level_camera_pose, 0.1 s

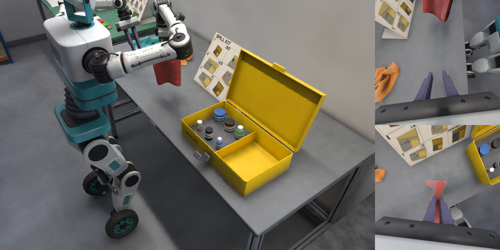R -103 739 1373, 5 100 0, -4 0 -100, 11. L -302 823 1641, 30 90 -31, -72 0 -69, 31. Base. Camera 994, -1 65 76, 100 1 0
R474685593505600500496500400011 L425706660530590469428500431031 B500500500

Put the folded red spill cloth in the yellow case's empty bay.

R479683584505600499489500401006
